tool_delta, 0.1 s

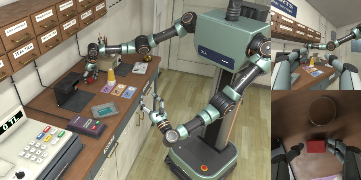R -322 880 1326, -21 98 6, 59 8 80, 64, tips 0 -41 146, 12 40 147, -12 40 147. L 58 715 907, -41 -38 83, 90 -3 44, 46, tips 0 32 146, 12 -31 147, -12 -31 147. Camera 1688, -1 59 80, 100 1 0

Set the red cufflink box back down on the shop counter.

R500500484500500500501t500499500i500500500m500500500 L500500500500500500501t500501500i500500500m500500500
